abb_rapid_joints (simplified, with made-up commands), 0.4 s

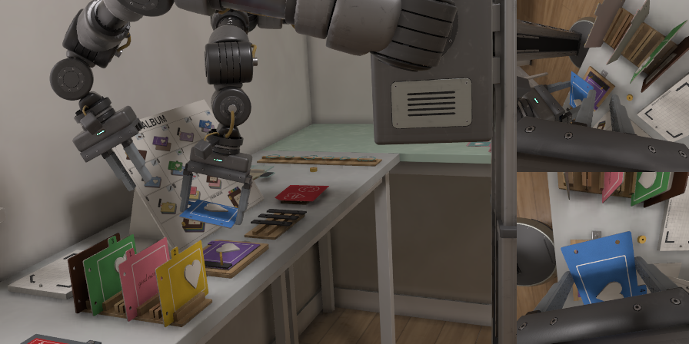R joints 99 -6 -114 105 -64 -13 -73, 458 32 116, 25 8 -97, 97 5 25, 99. L joints 110 4 -136 67 -58 60 70, 559 127 208, -40 -14 -90, 90 9 -42, 24. Torso joints 764. Base. Camera 42 1255 499, 24 -94 -24, -97 -23 -8
T_ROB_R: MoveAbsJ [99.2,-6.0,-113.9,105.5,-64.3,-12.7,-73.2], v10, fine, tool0;
T_ROB_R: g_MoveTo 99.2;
T_ROB_L: MoveAbsJ [109.6,4.0,-136.2,67.1,-58.0,59.6,70.4], v10, fine, tool0;
T_ROB_L: g_MoveTo 24.3;
Set_torso [763.8];
Set_base [0.0,0.0,0.0];

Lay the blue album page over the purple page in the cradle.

T_ROB_R: MoveAbsJ [94.7,-4.7,-115.3,95.0,-64.1,-0.9,-71.6], v150, fine, tool0;
T_ROB_R: g_MoveTo 95.6;
T_ROB_L: MoveAbsJ [110.2,8.7,-130.7,75.2,-61.3,39.8,60.8], v100, fine, tool0;
Set_torso [761.7];
